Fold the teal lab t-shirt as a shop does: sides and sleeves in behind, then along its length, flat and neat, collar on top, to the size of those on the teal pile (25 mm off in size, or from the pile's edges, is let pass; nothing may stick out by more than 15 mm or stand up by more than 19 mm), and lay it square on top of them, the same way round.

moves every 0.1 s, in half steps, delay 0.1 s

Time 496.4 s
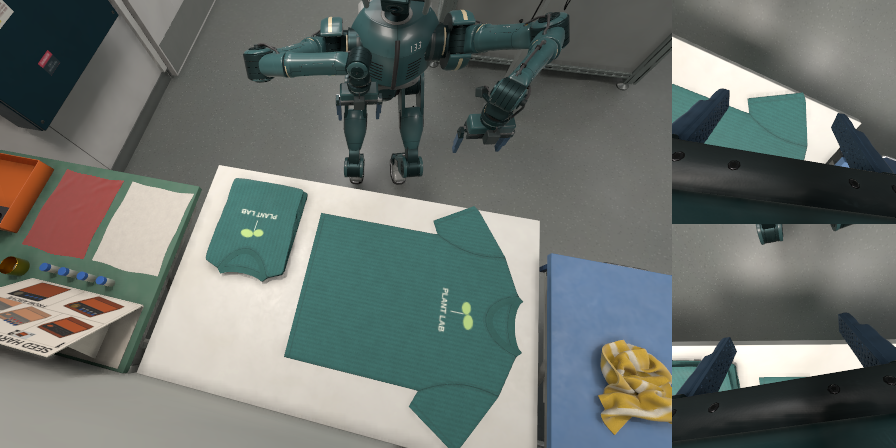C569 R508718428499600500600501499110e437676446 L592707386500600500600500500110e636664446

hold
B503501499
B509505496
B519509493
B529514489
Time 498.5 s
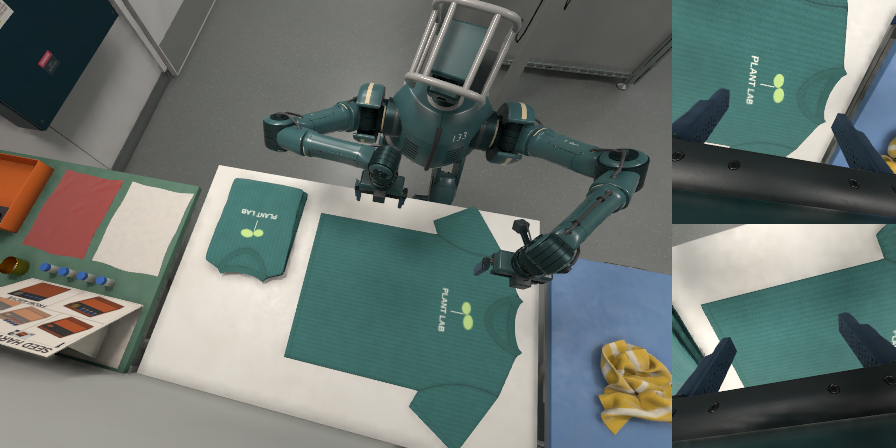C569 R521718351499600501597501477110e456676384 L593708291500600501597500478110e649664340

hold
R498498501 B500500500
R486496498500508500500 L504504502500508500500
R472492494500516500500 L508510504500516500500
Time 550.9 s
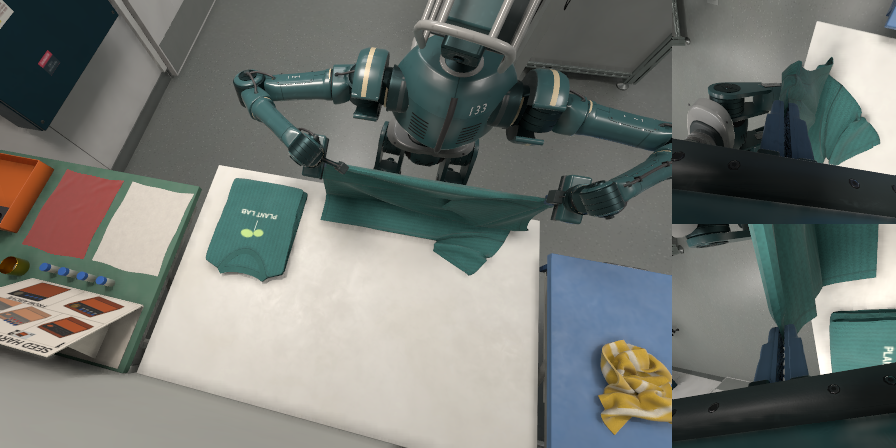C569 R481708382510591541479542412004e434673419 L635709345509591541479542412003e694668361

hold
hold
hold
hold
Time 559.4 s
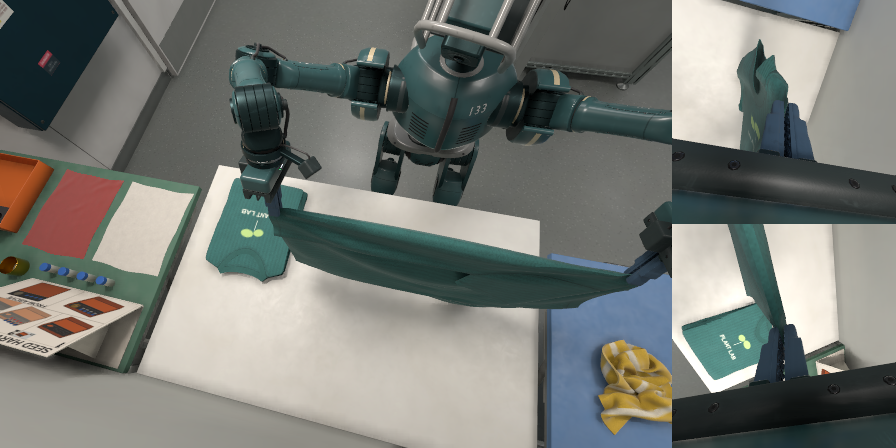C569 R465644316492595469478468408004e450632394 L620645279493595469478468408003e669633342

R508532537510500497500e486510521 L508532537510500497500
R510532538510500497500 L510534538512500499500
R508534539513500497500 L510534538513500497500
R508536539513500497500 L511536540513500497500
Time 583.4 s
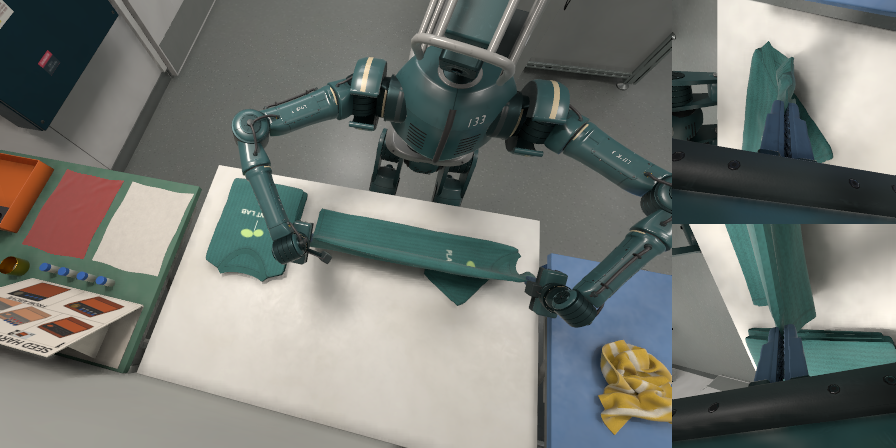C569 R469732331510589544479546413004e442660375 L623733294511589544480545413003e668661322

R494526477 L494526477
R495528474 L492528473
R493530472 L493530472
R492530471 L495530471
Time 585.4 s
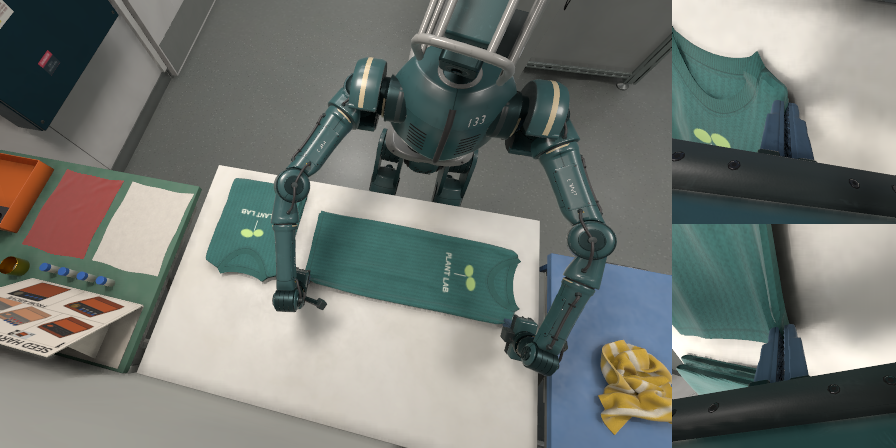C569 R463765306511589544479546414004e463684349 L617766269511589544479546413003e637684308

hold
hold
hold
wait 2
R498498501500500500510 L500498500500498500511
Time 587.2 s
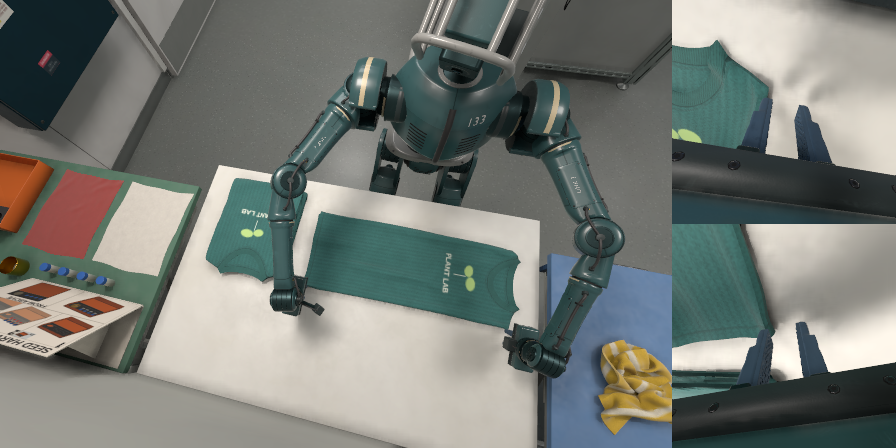C569 R460763295506597525477526406027e461681350 L615764258506597525478526406025e638680308

hold
hold
R510496500500492500528 L493494511499492498528
R518490501499484498500 L485488520496484498500
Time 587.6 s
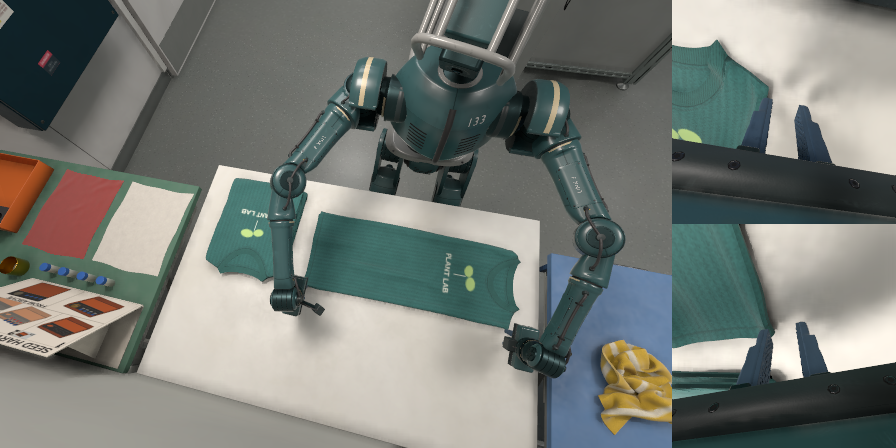C569 R460763295506597525478526406027e461681350 L615764259506597525478526406026e639680308

R526484500496480498500 L478482527496480498500
R527482499496478498500e496474501 L475482533496478498500
R532482498496474498500 L471482538496474498500
R536482500496472498500 L470482539496472498500
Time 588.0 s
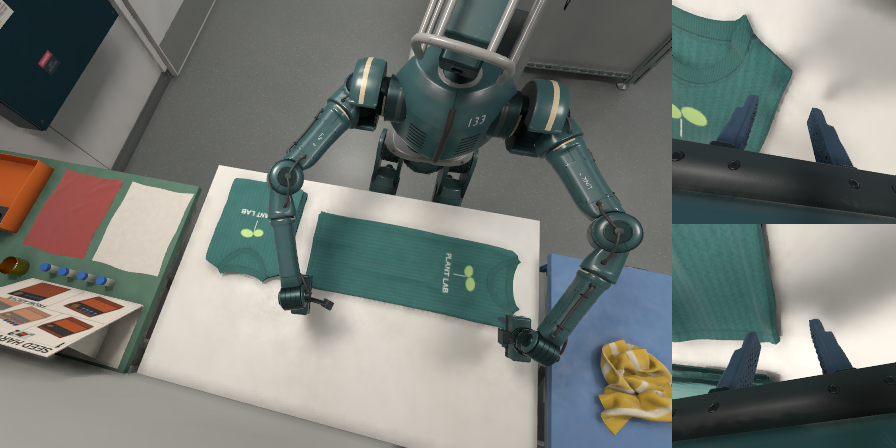C569 R466760295503597523493524403055e460677351 L610760265504597523493523403053e644675309

R541482501495470497500 L468482543498470497500
R546482500495468497500 L463482547498468497500e516472508
R548484500495466497500 L461484551496466498500e515472506
R553484499495466497500 L456484554495466497500e513472507
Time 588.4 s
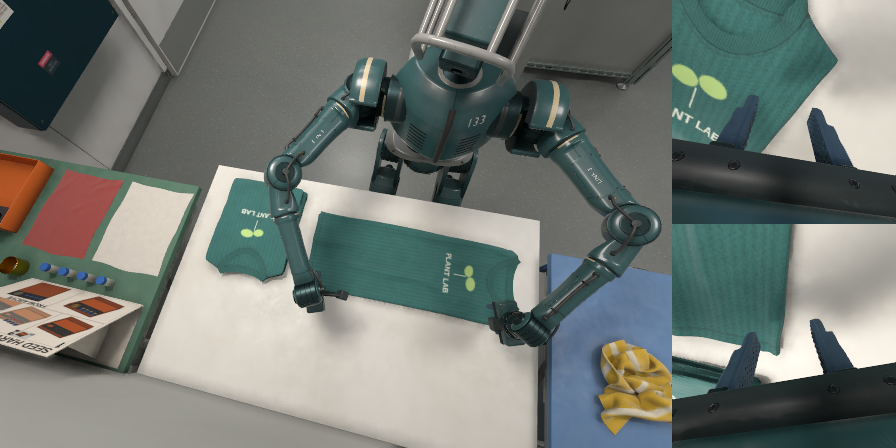C569 R475756295501598520516520403055e459673351 L603756274501598520515520403053e649670311

R556486500495466497500 L456486557495464497500e505476503
R560490499495464497500 L453490560495462497500e502478503
R563490499495462497500 L451492561495462497500e494482499
R566492500495462497500 L448492563495462497500e488480497
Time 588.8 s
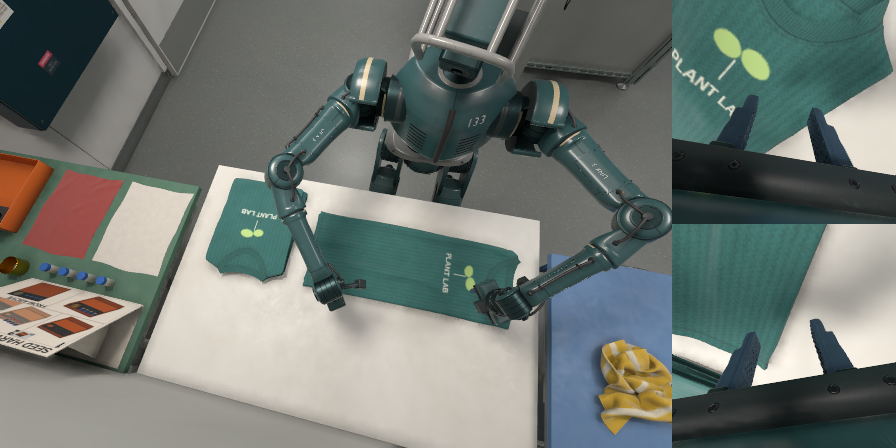C569 R487753295498599516541515410055e461670350 L593754286499599516541515410053e651665312

R567496498495462497500 L448496566495462497500e481480495
R570498499495462497500 L446498567495462497500e474482493
R570500499495464497500 L445500566495462497500e464484490
R573502499493464495500 L445502569495462497500e456484489
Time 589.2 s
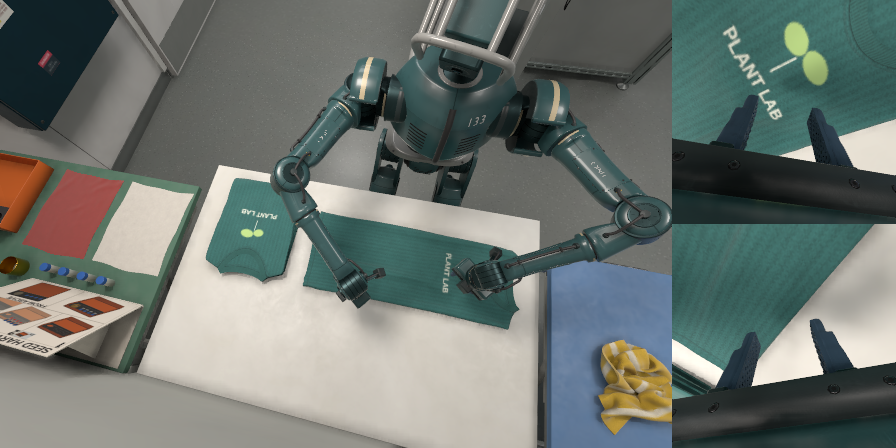C569 R501752294497599511565511424055e465669347 L582753300498599511564510424053e647660311

R573504499495464497500 L445506569495464497500
R573506499495466497500 L445506569496464498500
R573508499495466497500 L445508566496466498500
R570510499495468497500 L448510566495466497500
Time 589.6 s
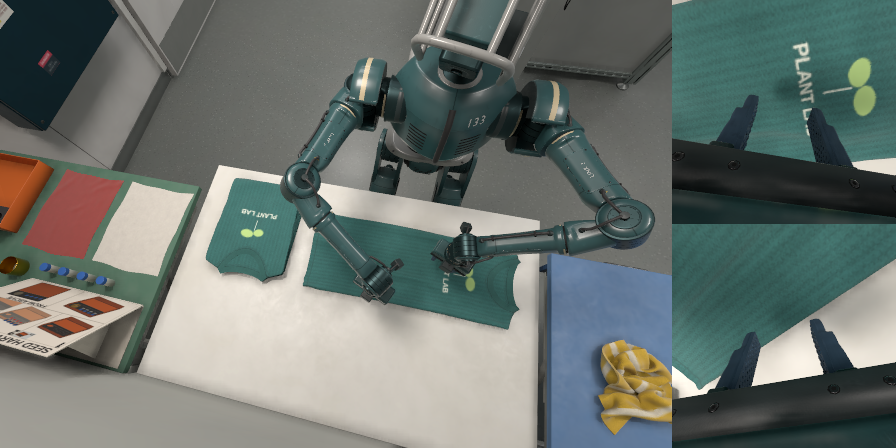C569 R516753294497600507582506443055e471669343 L570754315498600506582505443053e636658309

R570510499495470497500 L448512563495468497500
R567510498495472497500 L451512561496470498500
R560512499496474498500 L455512556496474498500
R556512500496476498500 L457512552496476498500e430506501
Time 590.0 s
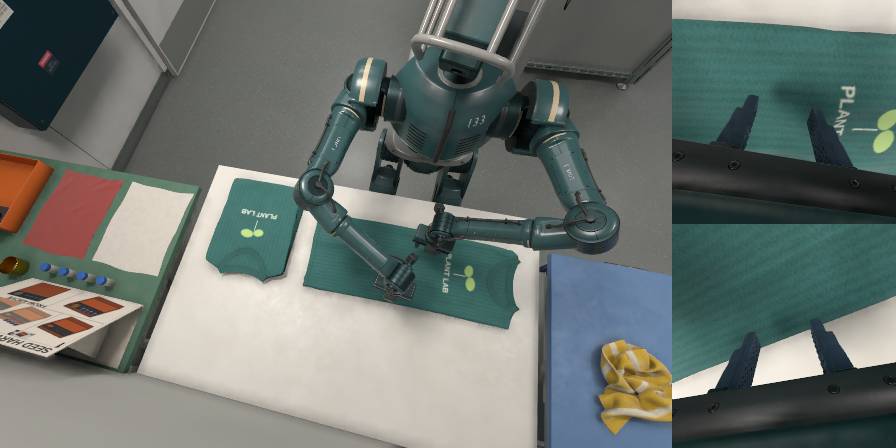C569 R530755294499600503592502462055e479672339 L559756328499600503592502462053e621659307

R553510499496478498500 L461512548497478500500
R544508498496482498500 L468510540497480500500
R527506499499488498500 L480506523
hold
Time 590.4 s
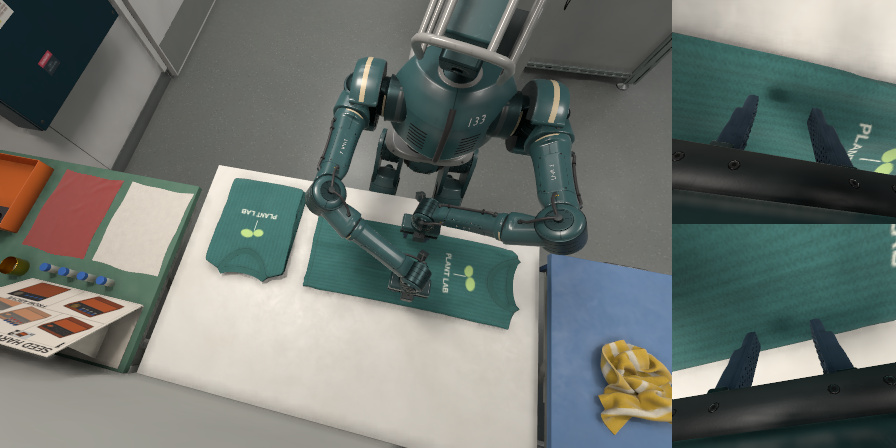C569 R541758293500600500597500476055e486674336 L552758338500600500597500476053e608661307

hold
hold
hold
hold
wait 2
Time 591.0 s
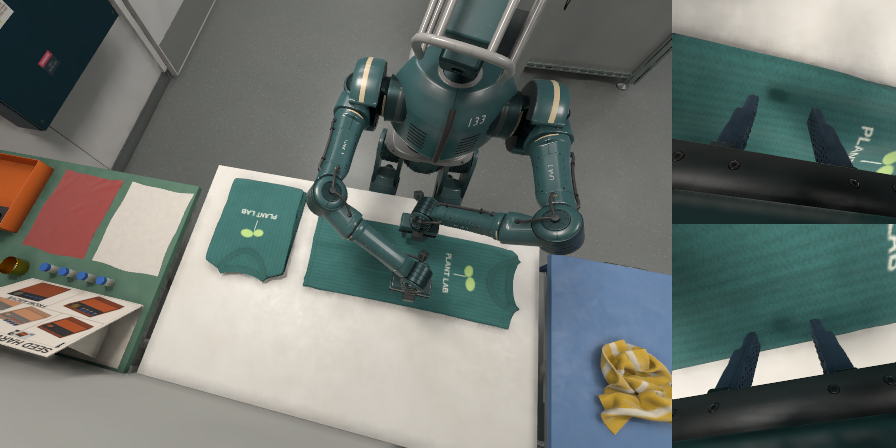C569 R541758293500600500597500477055e487674336 L551758338500600500597500476053e607662308

R500512500 L502512499
R500522500 L502522499
R500530500 L499530498
R500532500 L499530498
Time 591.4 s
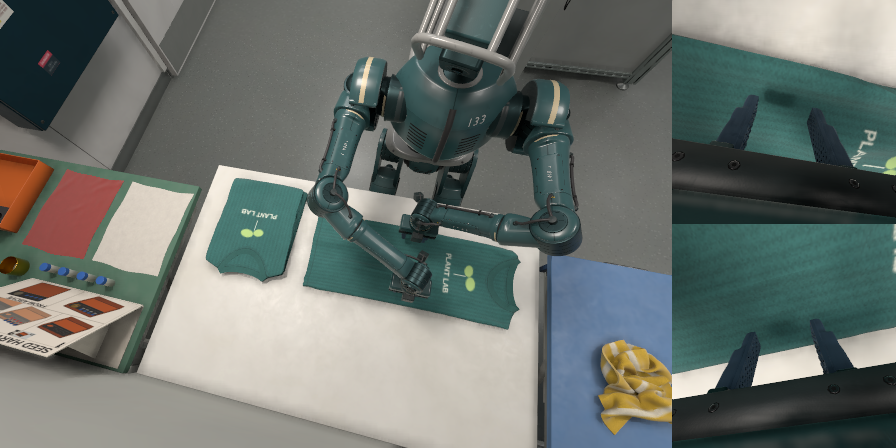C569 R541761293500600500597500477055e487675336 L552761338500600500597500476053e607663307

R500532500 L500530500
R500526500 L500526500
R500518500 L500518500
R500512500 L500512500
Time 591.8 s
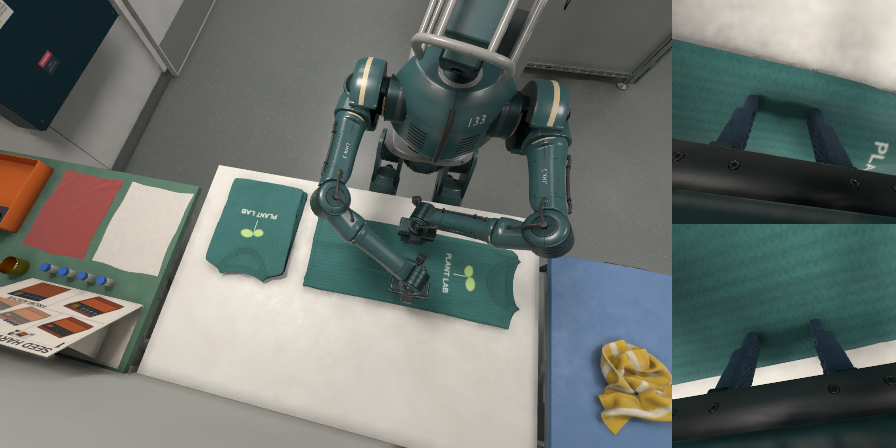C569 R541767293500600500597500477055e488679336 L551767338500600500597500476053e605668307

R500510500 L500510500500498500500
R500510500 L500510500
R500508500 L500510500
R500508500 L500508500e496500501
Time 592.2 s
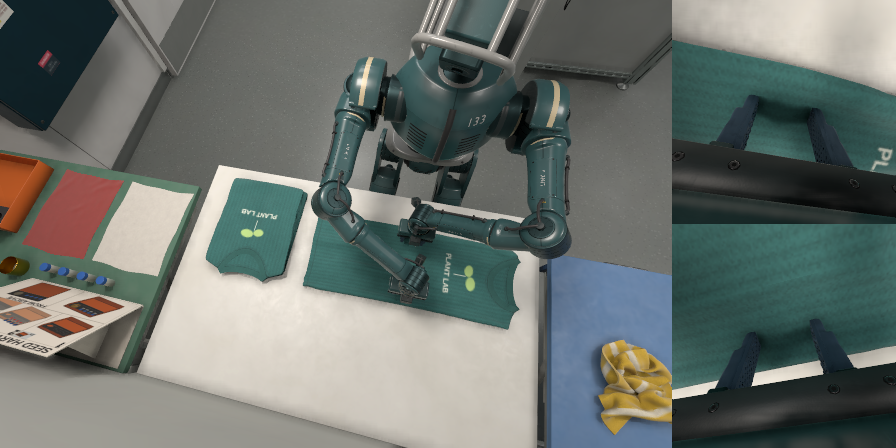C569 R541769293500600500597500477055e489681336 L551769338500600500597500477053e605670307

hold
R500504500
hold
hold
R500504500500500500490 L500508500500500500490
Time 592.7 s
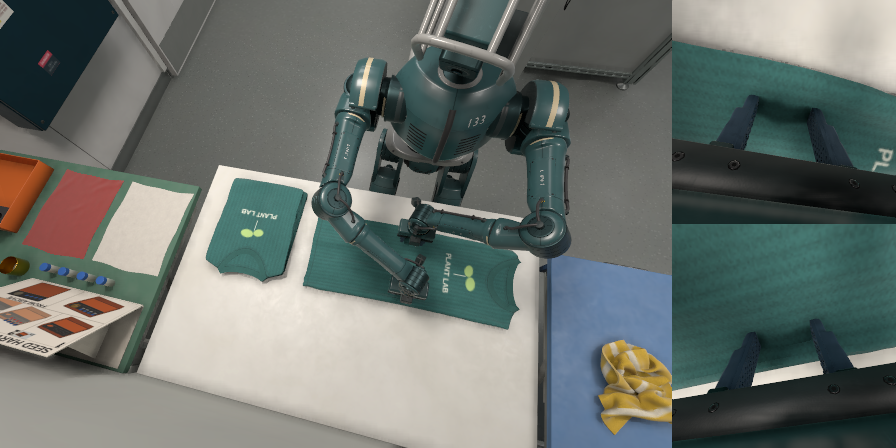C569 R541769293500600500597500477055e489681336 L551769338500600500597500477053e604669308

R500504500500500500490 L500508500500500500490
R500504500500500500490 L502506499500500500494
L502506499499500498503
R500504500500500500494 L502508499499500498493
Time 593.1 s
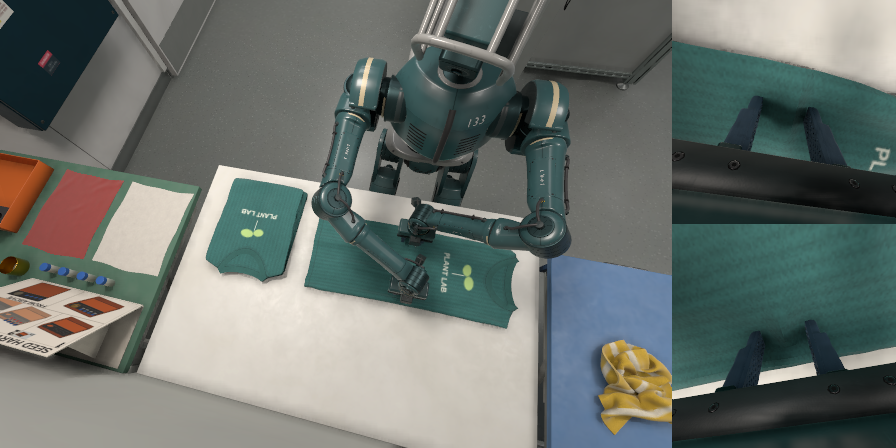C569 R541769293500600500597500477045e489681336 L551770338500600500597500477046e604669308

L502506499500500500490
hold
L503508500502500499503
R500504500502500499492 L503508500500500497495
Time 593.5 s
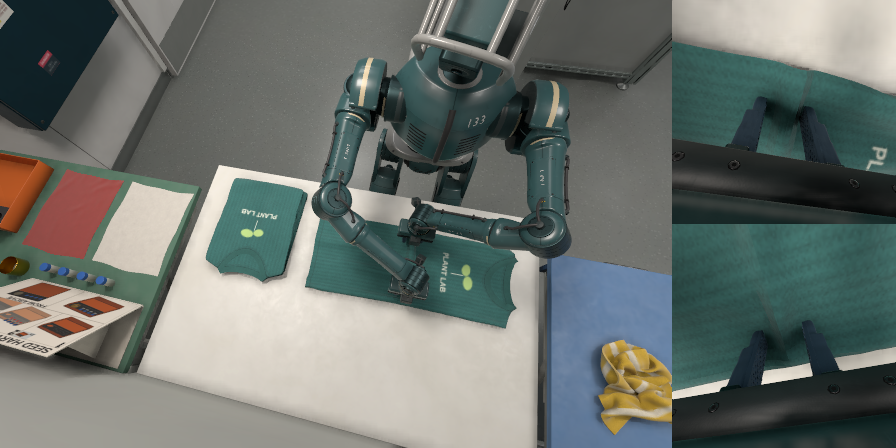C569 R541769293500600500597500477039e489681336 L551770338500600500597500477038e604669307

hold
hold
L502506499500500500500
R498506501500500500493 L502506499500500500490
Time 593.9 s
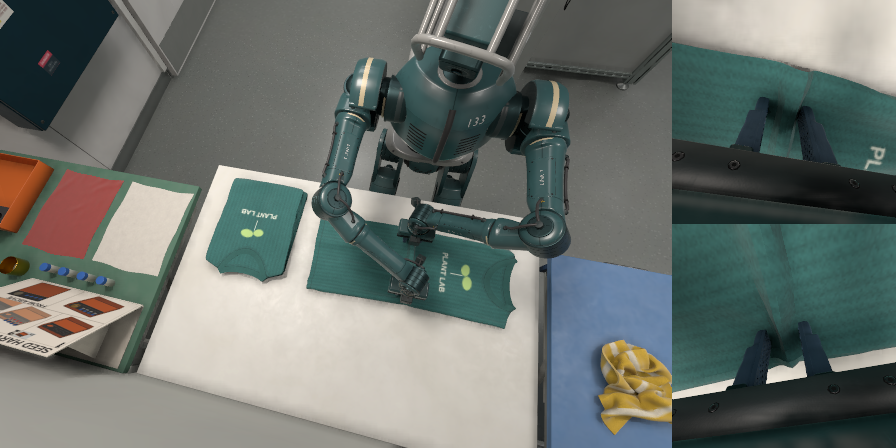C569 R541769293500600500597500477031e489681336 L551770338500600500597500477032e604669308

Re500496500 L502508499500500500490
hold
hold
hold
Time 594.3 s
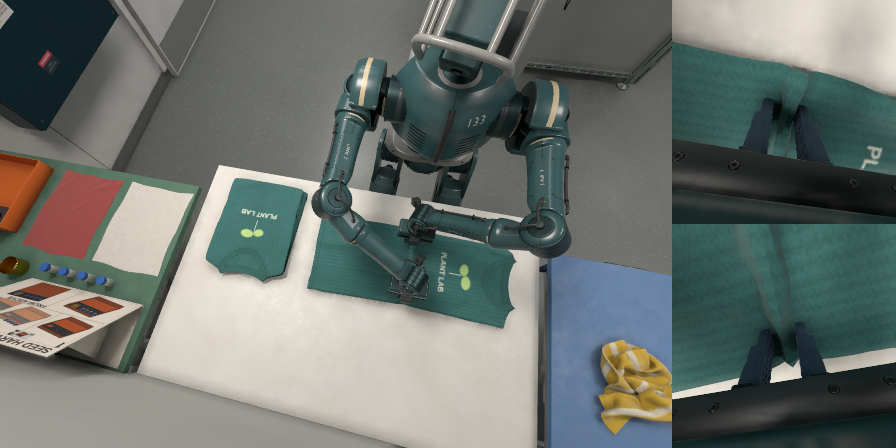C569 R541769293500600500597500477025e489681336 L551770338499600500597501477023e604669308

R500506500500500500493 L503506500500500497494
hold
hold
L500508500500500500500
R498506501500500500492 L500508500500500500492
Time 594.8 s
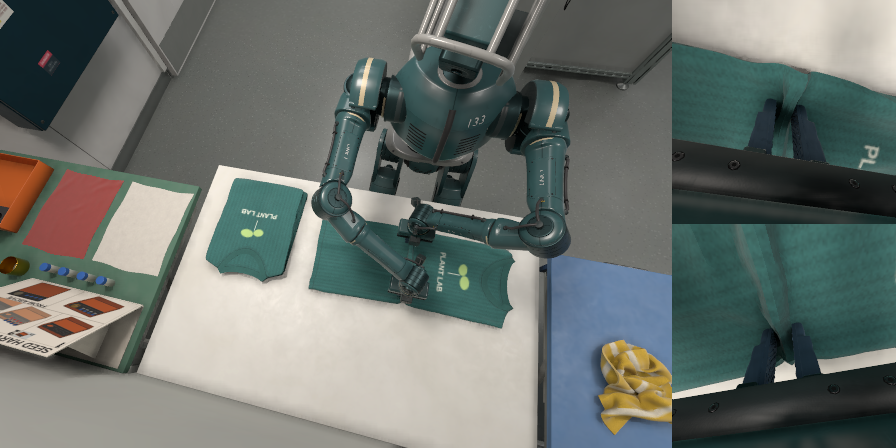C569 R541769293500600500597500477018e489681336 L551769338500600500597500477018e604669308

hold
L503506500500500500494
hold
R497506500501500502494
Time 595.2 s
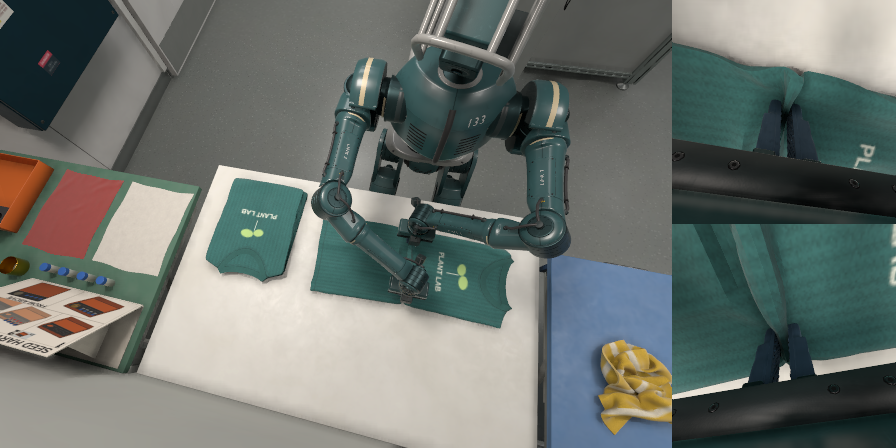C569 R541769293500600499597499477011e489681336 L551769338500600500597500477006e604669308

R497506500501500502494
hold
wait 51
R503492498500500497500 L504492499500500497500
R508478497499500496500 L507478499501500494500
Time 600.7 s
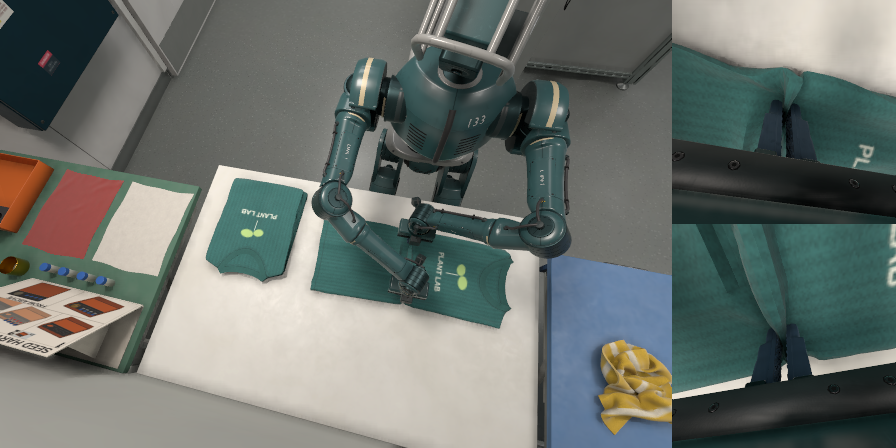C569 R541769293500600500597500477008e489680336 L552769338500600500597500477006e605669308

R510468497498500494500 L512470499499502493500
R513466497498500494500 L514468499498502494500
R515468496499500493500 L516470498498500494500
R518470496499500493500 L518470496499500493500
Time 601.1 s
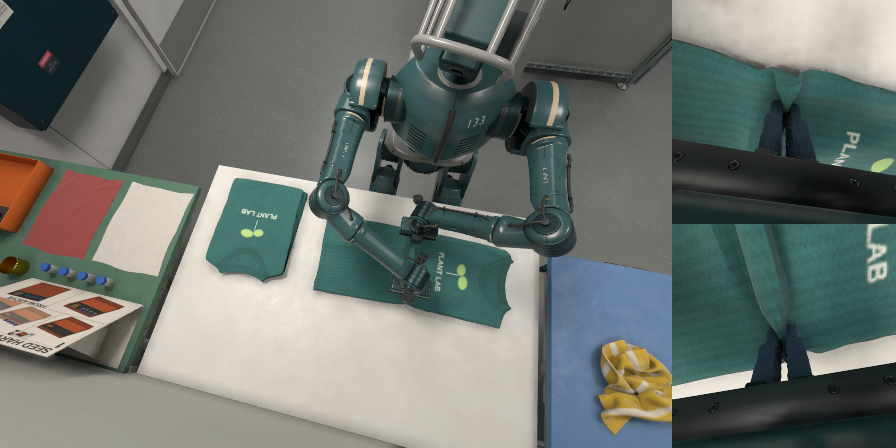C569 R543763293504600499597496477008e487677336 L554763337504600499597496476006e606664308

R522472496499500493500 L522470496498500491500e508470501
R526472495498500491500 L525472493498500491500e511468501
R529472492498500491500 L529472492498500491500e512470503
R531472491497502492500 L532472493498500491500
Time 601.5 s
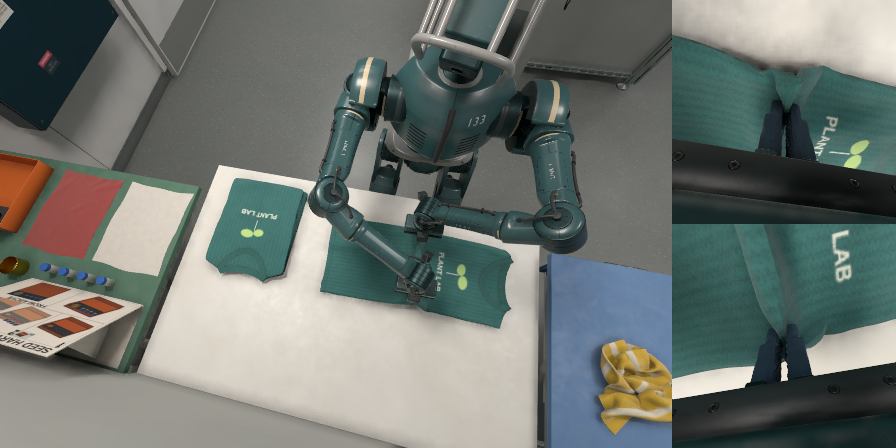C569 R548757292510599498597490477008e488675336 L559757336510599498597490477006e608658308

R534470491497500492500 L534470491498500491500
R538470493498500491500 L538472493498500491500
R539470492498500491500 L538472493499500493500
R538470490498500491500 L539470492499500493500
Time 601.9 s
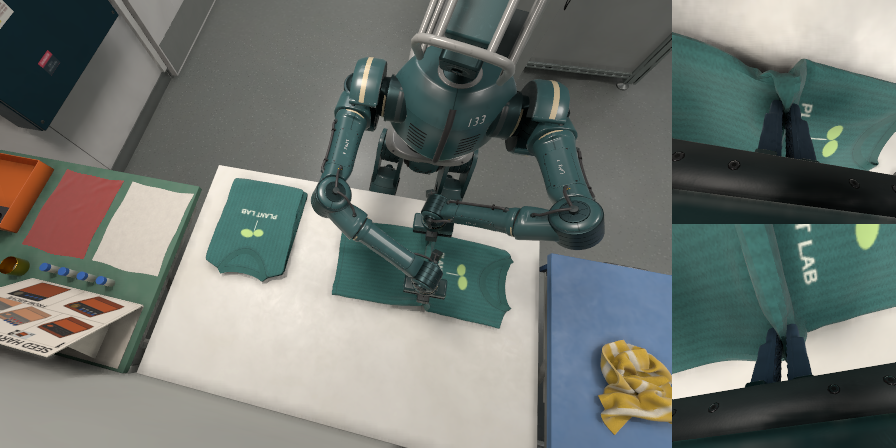C569 R556750290516599496596484477008e491673335 L566751334515599496596484477006e614652309

R538468490498500491500 L538468490498500491500
R539466492498500491500 L538468490498500491500
R541466491498500491500 L539468492498500491500
R540468489497500492500 L539468492498500491500
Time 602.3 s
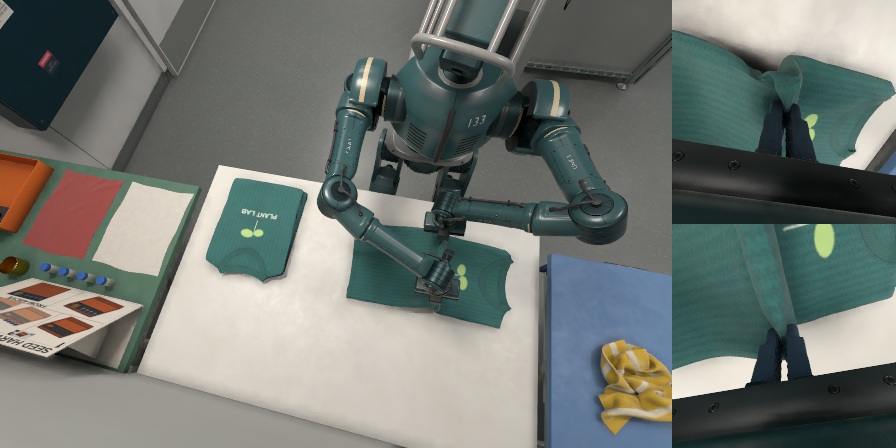C569 R563744288521598495595479477008e493672334 L573745332520598495595479477006e619648309

R526480495 L526480495
hold
L500500500500500500490
R499502498502500499500
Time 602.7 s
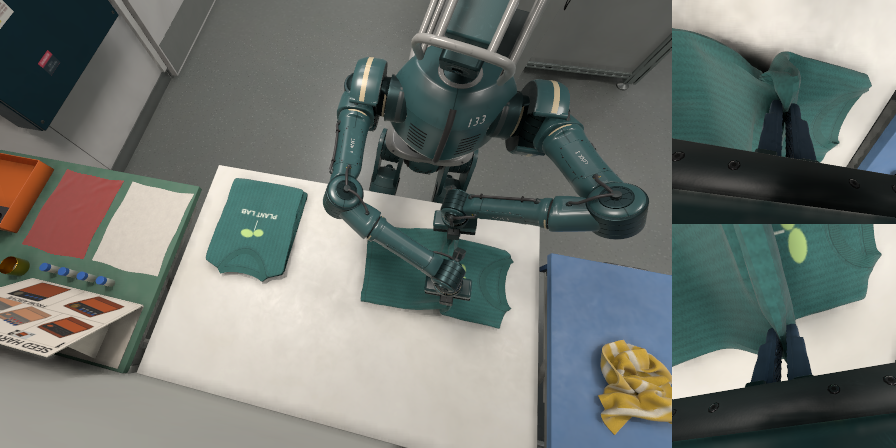C569 R568740287523597494594476478008e496671334 L579741331524597495594476477006e624645311

hold
hold
hold
hold
R519486495498500497500 L520486497499500496500e511482507
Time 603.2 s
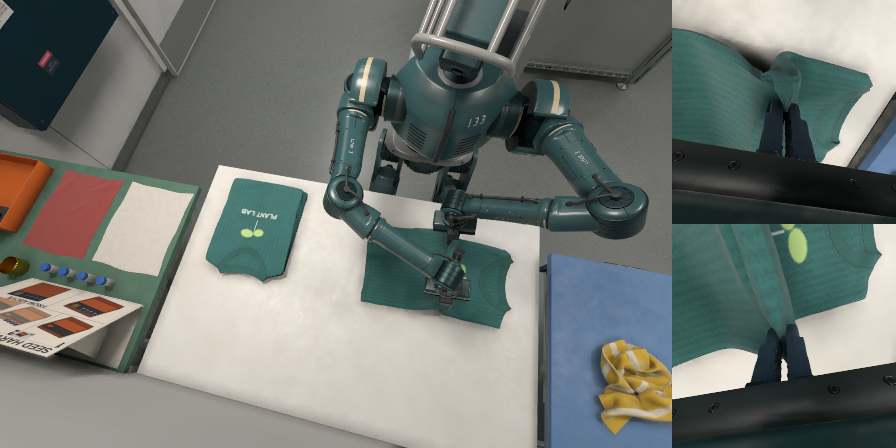C569 R568740287524597495594476478008e496671334 L579741331523597494594476477005e624645311

R539470492497500492500 L541472491498500491500
R551462491498500491500 L550464489498500491500
R550464489498500491500 L548464490498500491500
R544466488498500491500 L544464491498500491500
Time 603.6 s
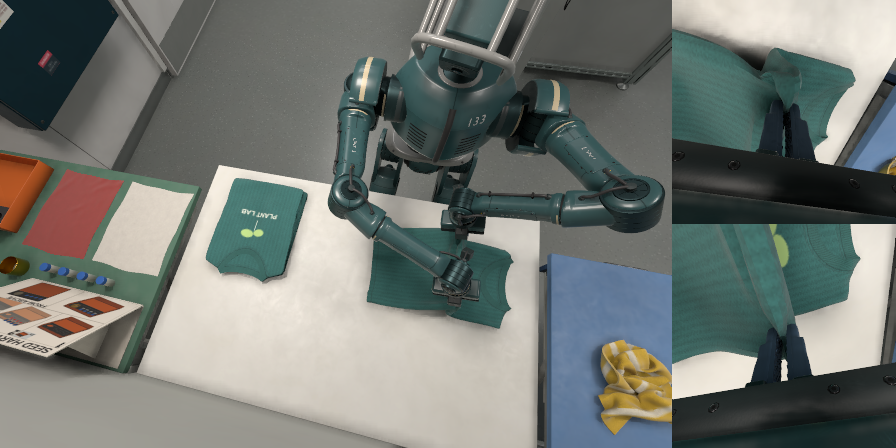C569 R576734285528596493593471478008e502670333 L587735329527596493593472478005e632639314

R540462489 L541464491498500491500
R534460491498500494500 L535462493499500493500
R528460493 L528460493499500493500
R518458496499500496500 L519458495
